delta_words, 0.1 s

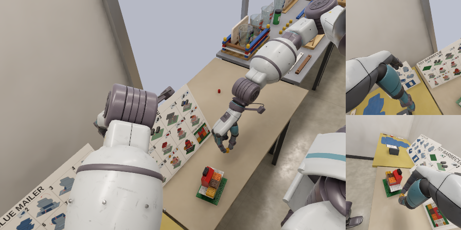R 115 908 616, 8 96 -25, -93 -2 -37, 1, tips 21 42 153, 24 73 155, 9 55 79. L -194 547 408, 0 100 0, 77 0 -64, 119, tips 22 14 152, 30 -130 154, 6 -130 154. Base. Camera 1052, -9 74 67, 99 12 0

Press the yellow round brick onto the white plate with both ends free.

R left 46 down 11 near 25 cw 9 tipleft 1 close 1t501510498i501490497m500500500 L left 1 up 1 tipaway 0 B500500500
